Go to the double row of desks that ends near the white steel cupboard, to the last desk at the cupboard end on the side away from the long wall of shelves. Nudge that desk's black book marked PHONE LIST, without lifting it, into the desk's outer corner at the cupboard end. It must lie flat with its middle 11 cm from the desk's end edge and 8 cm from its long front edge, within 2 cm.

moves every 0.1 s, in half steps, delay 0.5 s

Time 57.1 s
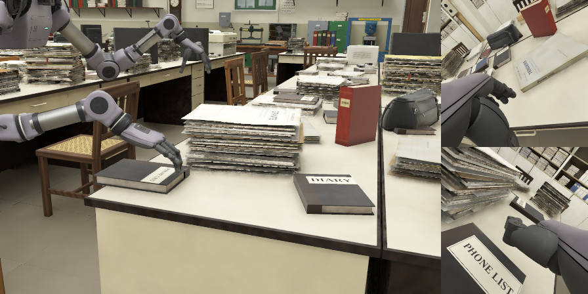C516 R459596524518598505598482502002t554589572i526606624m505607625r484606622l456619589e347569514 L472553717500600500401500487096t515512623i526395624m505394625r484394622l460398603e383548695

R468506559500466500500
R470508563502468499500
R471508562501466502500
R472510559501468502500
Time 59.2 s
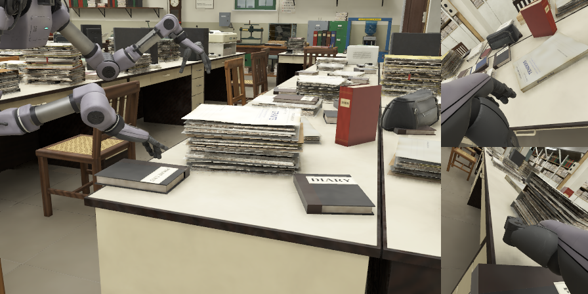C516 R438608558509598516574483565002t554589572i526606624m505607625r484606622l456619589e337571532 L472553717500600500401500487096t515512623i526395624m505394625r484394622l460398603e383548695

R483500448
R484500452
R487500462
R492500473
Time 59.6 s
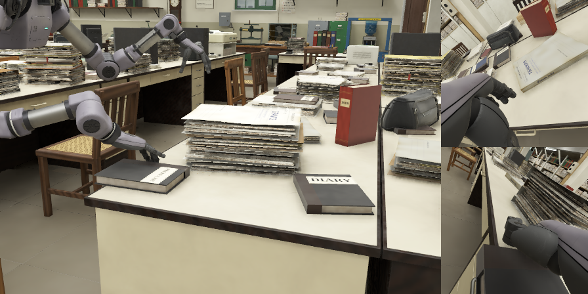C516 R437609554509598516574483565002t554589572i526606624m505607625r484608621l456619589e335569523 L472553718500600500401500487096t515512623i526395624m505394625r484394622l460398603e383548695

R493500481
hold
hold
R499500498
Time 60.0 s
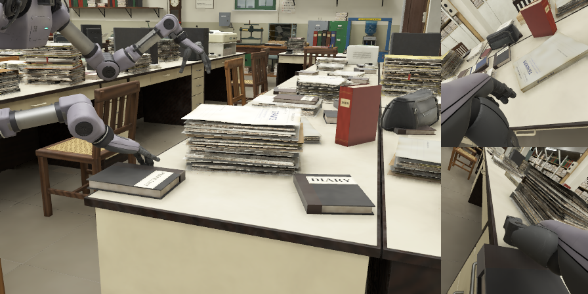C516 R433609543509598516574483565003t554589572i526606624m505607625r484608621l456619589e333564506 L472553717500600500401500487096t515512623i526395624m505394625r484394622l460398603e383548695

hold
hold
hold
hold
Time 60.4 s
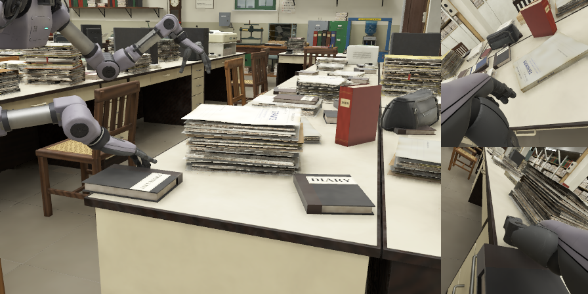C516 R433609541509598516574483565002t554589572i526606624m505607625r484608621l456619589e332562502 L472553717500600500401500487096t515512623i526395624m505394625r484394622l460398603e383548695

R503484507
R505466515499500498500
R506442517498500496500
R504428514498502496500
R502420504498500496500
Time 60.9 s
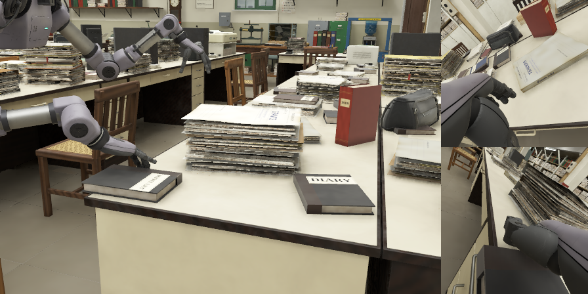C516 R433609541509598516574483565002t554589572i526606624m505607625r484607621l456619589e332562502 L472553717500600500401500487096t515512623i526395624m505394625r484394622l460398603e383548695

R499420498498500496500
R498432492497500497500
R498442490
R498460490499500498500
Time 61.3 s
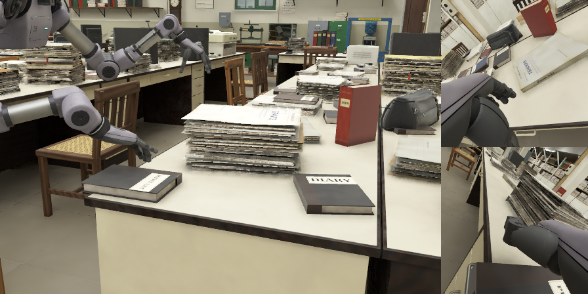C516 R433598544511598515574482564002t554589572i526606624m505607625r484606621l456619589e333562503 L472553717500600500401500487096t515512623i526395624m505394625r484394622l460398603e383548695

R498474492
R498488496
hold
hold
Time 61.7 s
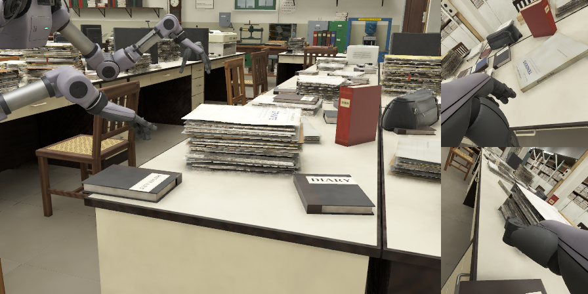C516 R433582542513598513574482565002t554589572i526606624m505607625r484606622l456619589e336557492 L472553717500600500401500487096t515512623i526395624m505394625r484394622l460398603e383548695

hold
R500500500
hold
hold
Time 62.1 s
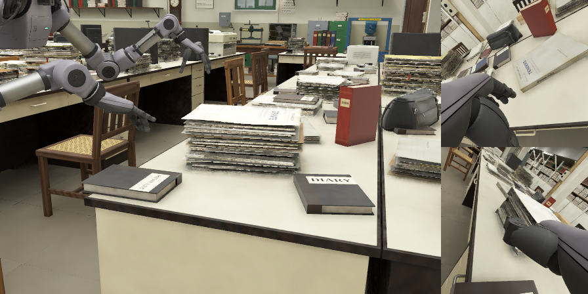C516 R433579541514598513574481565003t554589572i526606624m505607625r484606622l456619589e337552485 L472553717500600500401500487096t515512623i526395624m505394625r484394622l460398603e383548695

hold
hold
hold
hold
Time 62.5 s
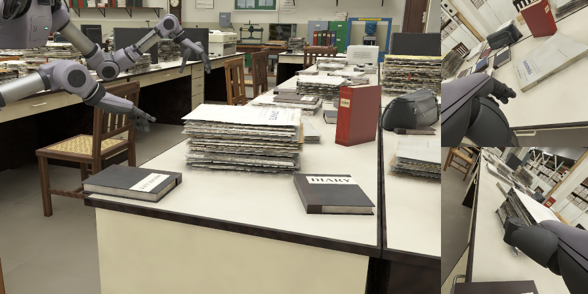C516 R433580541514598513574481565002t554589572i526606624m505607625r484606622l456619589e337552485 L472553717500600500401500487096t515512623i526395624m505394625r484394622l460398603e383548695

hold
hold
hold
hold
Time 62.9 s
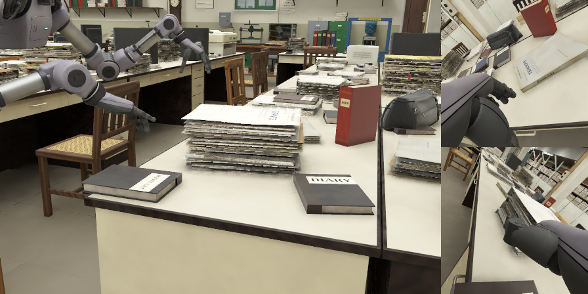C516 R433580541514598513574481565002t554589572i526606624m505607625r484606622l456619589e337552485 L472553717500600500401500487096t515512623i526395624m505394625r484394622l460398603e383548695

done
